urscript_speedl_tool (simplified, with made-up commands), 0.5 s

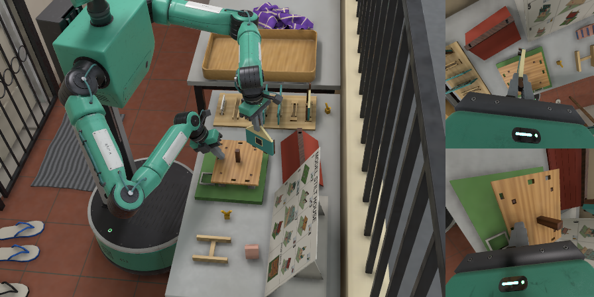R -132 1495 1338, 50 87 -2, 85 -49 -20, 0. L 11 1320 1306, 8 99 -6, -64 1 -76, 7. Base. Camera 1595, -6 74 67, 100 8 0

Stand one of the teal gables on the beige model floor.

right: speedl(in_tool([0.000, 0.000, 0.000, 0.00, 0.00, 0.00]), a=5)
right: rq_move(255)
left: speedl(in_tool([-0.009, 0.154, -0.014, 0.08, 0.00, -0.69]), a=5)
left: rq_move(255)
set_base([0.000, 0.000, 0.000])
